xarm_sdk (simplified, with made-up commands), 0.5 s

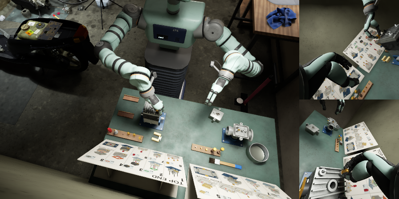R 597 37 206, 0 0 -100, 59 81 0, 6, tips 12 30 104, 20 49 105, 5 47 106. L 508 259 242, 41 -13 -90, -86 26 -43, 37, tips 12 -14 105, 17 -64 105, 4 -64 106. Base. Camera 933 93 969, -45 -12 -89, -24 97 -1
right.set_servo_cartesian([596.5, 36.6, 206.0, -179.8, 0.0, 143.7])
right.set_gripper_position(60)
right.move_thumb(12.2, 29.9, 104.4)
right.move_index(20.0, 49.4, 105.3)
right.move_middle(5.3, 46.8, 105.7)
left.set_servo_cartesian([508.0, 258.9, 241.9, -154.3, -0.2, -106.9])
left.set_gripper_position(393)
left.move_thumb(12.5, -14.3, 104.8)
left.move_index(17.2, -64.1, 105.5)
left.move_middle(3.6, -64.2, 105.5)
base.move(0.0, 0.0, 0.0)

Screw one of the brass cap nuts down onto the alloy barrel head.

right.set_servo_cartesian([595.8, 37.7, 206.3, -180.0, 0.3, 80.9])
right.set_gripper_position(0)
right.move_thumb(13.5, 43.3, 100.6)
right.move_index(19.2, 43.4, 103.6)
right.move_middle(5.3, 40.9, 102.6)
left.set_servo_cartesian([507.9, 259.6, 241.8, -154.3, -0.2, -106.8])
left.set_gripper_position(391)
left.move_thumb(12.3, -14.3, 104.8)
left.move_index(17.2, -64.2, 105.4)
left.move_middle(3.6, -64.3, 105.5)
